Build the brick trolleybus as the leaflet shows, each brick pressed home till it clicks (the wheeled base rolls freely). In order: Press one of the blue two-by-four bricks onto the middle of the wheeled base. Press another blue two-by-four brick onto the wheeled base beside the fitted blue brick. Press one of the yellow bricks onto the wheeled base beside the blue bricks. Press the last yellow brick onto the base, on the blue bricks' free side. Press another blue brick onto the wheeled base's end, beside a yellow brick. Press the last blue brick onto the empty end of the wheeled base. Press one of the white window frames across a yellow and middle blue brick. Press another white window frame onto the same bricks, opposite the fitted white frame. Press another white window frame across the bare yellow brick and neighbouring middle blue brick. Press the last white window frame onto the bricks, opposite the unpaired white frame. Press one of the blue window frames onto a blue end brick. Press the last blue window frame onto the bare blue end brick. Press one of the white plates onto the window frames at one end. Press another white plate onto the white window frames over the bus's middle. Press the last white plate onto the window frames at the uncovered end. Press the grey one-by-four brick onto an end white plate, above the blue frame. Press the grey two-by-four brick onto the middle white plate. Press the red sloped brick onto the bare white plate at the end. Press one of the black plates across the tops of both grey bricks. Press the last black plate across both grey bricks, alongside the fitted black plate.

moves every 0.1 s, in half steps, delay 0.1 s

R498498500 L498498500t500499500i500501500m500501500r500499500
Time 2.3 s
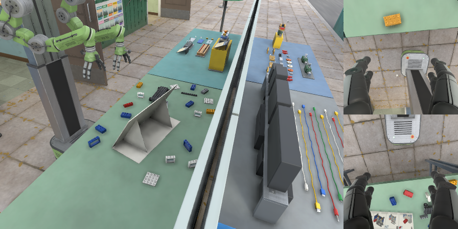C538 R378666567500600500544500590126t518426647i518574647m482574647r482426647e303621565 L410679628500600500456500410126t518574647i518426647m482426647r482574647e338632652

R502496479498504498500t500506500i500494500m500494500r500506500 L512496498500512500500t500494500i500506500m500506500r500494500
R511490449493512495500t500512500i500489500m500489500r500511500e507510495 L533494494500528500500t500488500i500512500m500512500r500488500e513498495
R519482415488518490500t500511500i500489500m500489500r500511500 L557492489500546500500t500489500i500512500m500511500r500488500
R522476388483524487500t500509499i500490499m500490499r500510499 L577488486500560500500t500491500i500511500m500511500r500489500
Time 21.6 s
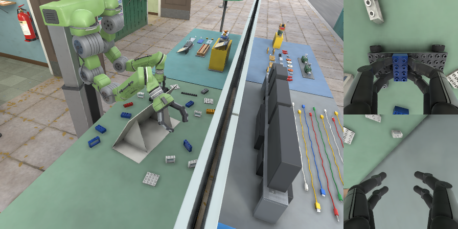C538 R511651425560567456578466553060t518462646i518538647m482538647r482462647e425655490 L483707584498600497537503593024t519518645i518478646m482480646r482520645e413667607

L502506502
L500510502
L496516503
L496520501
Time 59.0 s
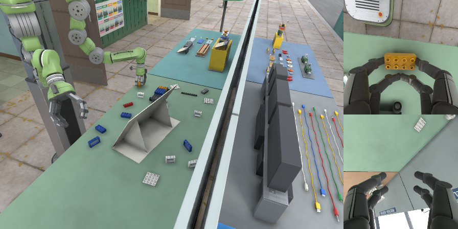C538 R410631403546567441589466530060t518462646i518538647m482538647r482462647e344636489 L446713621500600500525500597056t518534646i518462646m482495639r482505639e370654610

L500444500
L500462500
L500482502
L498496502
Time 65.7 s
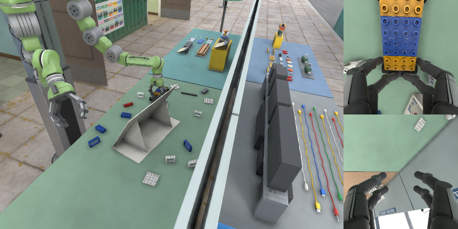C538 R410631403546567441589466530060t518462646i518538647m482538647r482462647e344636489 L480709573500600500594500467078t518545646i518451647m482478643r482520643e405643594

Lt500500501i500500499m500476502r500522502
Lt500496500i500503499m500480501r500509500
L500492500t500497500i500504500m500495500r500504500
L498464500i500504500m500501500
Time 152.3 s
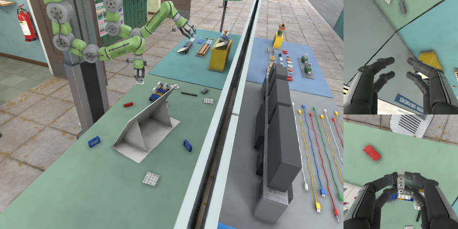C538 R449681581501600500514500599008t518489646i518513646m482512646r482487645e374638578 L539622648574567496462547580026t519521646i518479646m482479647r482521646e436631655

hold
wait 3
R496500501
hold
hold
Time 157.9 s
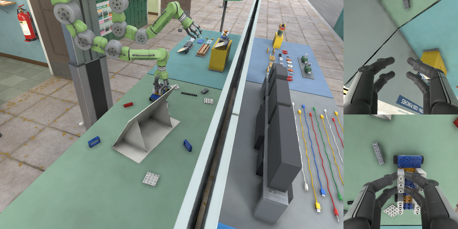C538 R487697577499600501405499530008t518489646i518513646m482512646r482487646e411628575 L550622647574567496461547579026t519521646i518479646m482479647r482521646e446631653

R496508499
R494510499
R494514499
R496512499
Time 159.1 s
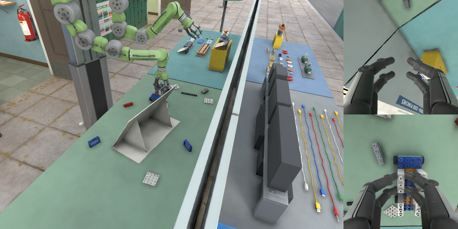C538 R487698577499600501405498531008t518489646i518513646m482512646r482487646e411628575 L550622647574567496461547579026t519521646i518479646m482479647r482521646e446631653

hold
hold
hold
R496502499t500523487i500464478m500465478r500533481
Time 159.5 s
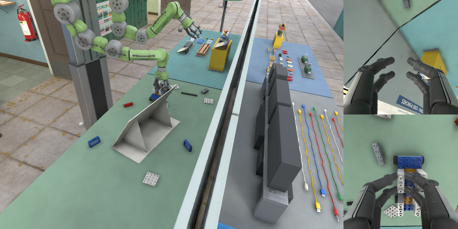C538 R487698577499600501405499531008t518489646i518513646m482512646r482487646e411628575 L550622647574567496461547579026t519521646i518479646m482479647r482521646e446631653

Rt500508496i500486494m500487494r500513495
Rt500499500i500500501m500500501r500500501
Rt500499500i500501500m500501500r500499500
Rt500499500i500501500m500501500r500499500
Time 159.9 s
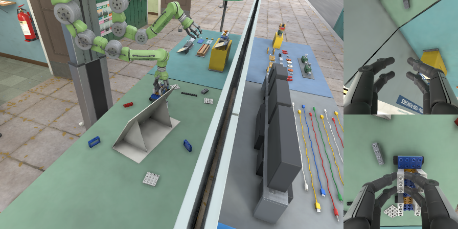C538 R487698577499600501405499531011t518487646i518514646m482513646r482486646e411628575 L550622647574567496461547579026t519521646i518479646m482479647r482521646e446631653

Rt500499499i500502499m500502499r500499499
R496500501t500497499i500504499m500504499r500497499
Rt500496500
R496498501t500498500i500501500m500502500
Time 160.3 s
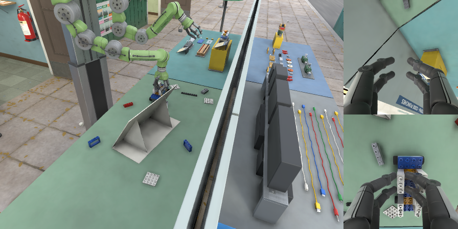C538 R487699577498600501405498531016t518485646i518517646m482515646r482484646e411628575 L550622647574567496461547579026t519521646i518479646m482479647r482521646e446631653

Rt500499501i500501501m500502501
R496494499t500499501r500499501
R498466498
R495438493500504500500t500496500i500503500m500504500r500497501
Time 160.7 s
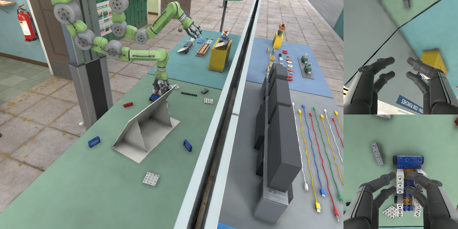C538 R487698577499600501405498530021t518482646i518519646m482518646r482481646e410628575 L550622647574567496461547579026t519521646i518479646m482479647r482521646e446631653

R475434462500518500500t500491500i500509500m500509500r500491500
R448452426500532500500t500486500i500514500m500514500r500486500
R431478405500542500500t500484500i500517500m500517500r500483500
R425500396498548502500t500483500i500518500m500518500r500482500
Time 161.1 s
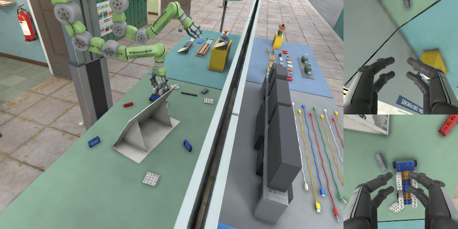C538 R482686569499600501409499542038t518473647i518527647m482526647r482473647e404628572 L550622647574567496461547579026t519521646i518479646m482479647r482521646e446631653

R425510394498548502500t500483500i500518500m500518500r500482500e449516465 Le502502500
R427512396498548502500
R427512396498548502500
R425512396498548502500
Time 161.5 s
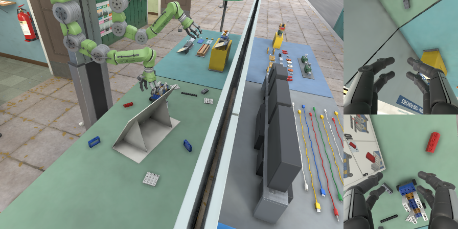C538 R466687547499600501429499571079t518452647i518547647m482547647r482453647e392632564 L550622647574567496462547579026t519521646i518479646m482479647r482521646e446631653

R425512396498548500500
R423512394498548500500
R425512396500548500500
R426512398500548502500
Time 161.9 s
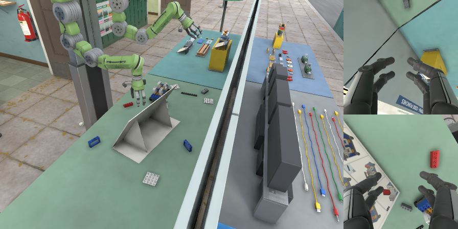C538 R449690522500600501463499593083t518450647i518549647m482549647r482451647e381637557 L550622647574567496462547579026t519521646i518479646m482479647r482521646e446631653

R427510396498548502500
R428510398498548500500
R428510398498548500500
R426510398498548500500
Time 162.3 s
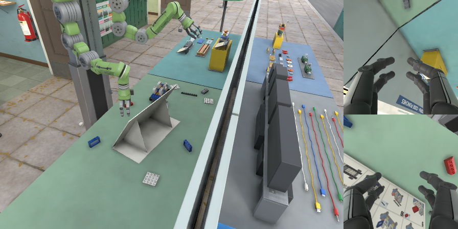C538 R435692502500600501494499600083t518450647i518549647m482549647r482451647e378638552 L550622647574567496462547579026t519521646i518479646m482479647r482521646e446631653

R428510398498546500500
R428512398498546502500
R428510398498546502500
R428510400498546500500
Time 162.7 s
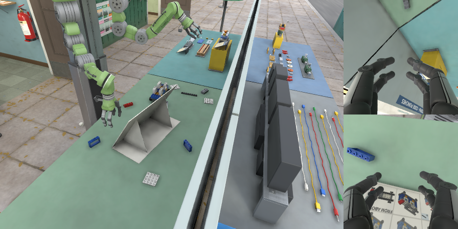C538 R420695480500600502529499596083t518450647i518549647m482549647r482451647e375638541 L550622647574567496462547579026t519521646i518479646m482479647r482521646e446631653

R434514409496544501500
R444520421496538501500
R461528444498526500500
R476530468498514500500
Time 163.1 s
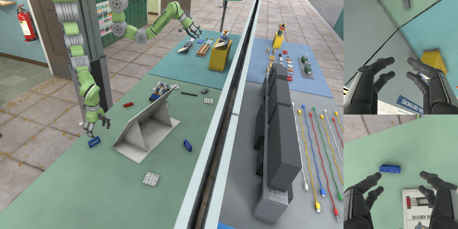C538 R406699460500600501558499581083t518450647i518549647m482549647r482451647e373635529 L550622647574567496462547579026t519521646i518479646m482479647r482521646e446631653

R490518488498506500500
R498504498
hold
hold
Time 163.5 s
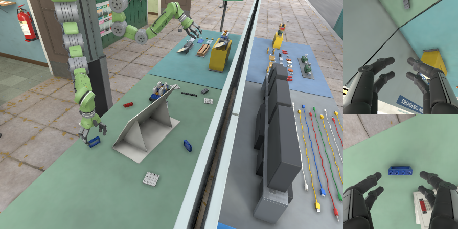C538 R403703455500600501564500577083t518450647i518549647m482549647r482451647e373635525 L550622647574567496462547579026t519521646i518479646m482479647r482521646e446631653

hold
hold
R500500502
R501500504
R501498504
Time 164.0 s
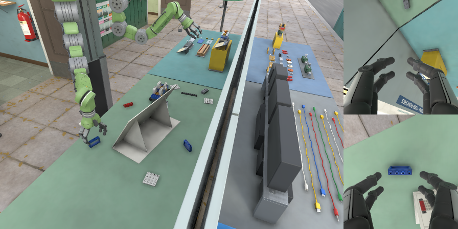C538 R403703455500600501564500577083t518450647i518549647m482549647r482451647e373635525 L550622647574567496462547579026t519521646i518479646m482479647r482521646e446631653

hold
hold
hold
R498512498500504498500t500502500i500499500m500499500r500501500
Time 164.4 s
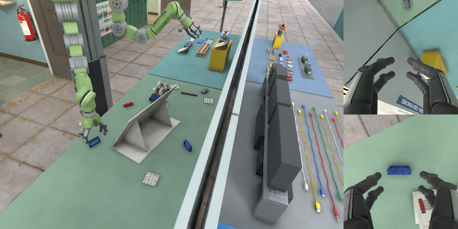C538 R403703455500600501564500577083t518450647i518549647m482549647r482451647e373635526 L550622647574567496461547579026t519521646i518479646m482479647r482521646e446631653

R497526494500506498500t500504500i500497500m500498500r500503500
R495534497t500505500i500495500m500495500r500505500
R498534498t500512499i500483499m500483499r500517499
R498528502t500499500i500497500m500498500r500503500
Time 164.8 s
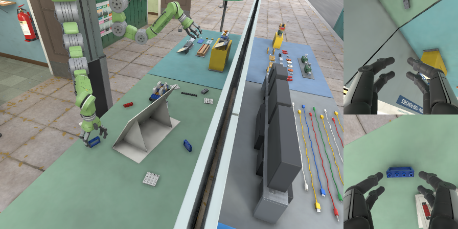C538 R403709454500600501566499575075t518455647i518546647m482546647r482454647e373635524 L550622647574567496462547579026t519521646i518479646m482479647r482521646e446631653

R500514502t500497500i500503500m500503500r500497500
R498506502
hold
hold
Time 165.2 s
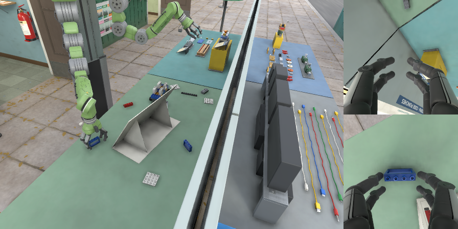C538 R403713454500600501566499575074t518454647i518545647m482545647r482455647e373636524 L550622647574567496462547579026t519521646i518479646m482479647r482521646e446631653

Rt500503500i500497500m500497500r500503500
Rt500509500i500491500m500491500r500509500
Rt500512500i500488500m500488500r500512500
Rt500512500i500488500m500488500r500512500
Rt500499500i500501500m500488500r500512500
